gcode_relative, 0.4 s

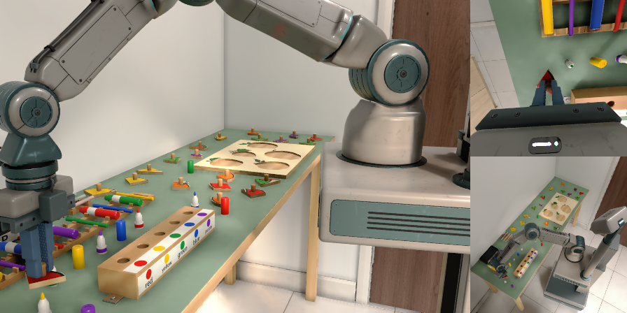R 558 350 64, 1 1 -100, -17 -99 -1, 11. Base. Camera 175 872 369, 18 -95 -24, -98 -19 1

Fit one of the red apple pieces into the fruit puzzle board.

G91 G1 X-11.2 Y-87.1 Z49.0 A0.2 B0.1 C-3.0 S0.0
